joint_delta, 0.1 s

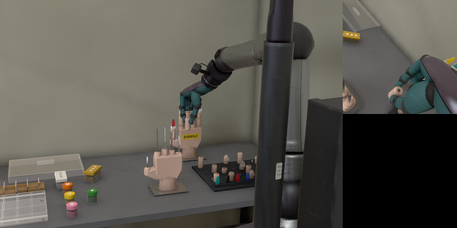R joints 22 12 15 92 27 48 -37, 560 14 209, -5 16 -99, 95 31 0, 6, tips 15 32 125, 16 61 126, 6 44 67, -10 41 60, -22 41 54. Torso joints 539. Camera -708 657 616, 88 -40 -27, -42 -91 1

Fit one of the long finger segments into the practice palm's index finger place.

R473472532461504584490494t501510497i501491497m500500497r500501498l500501498
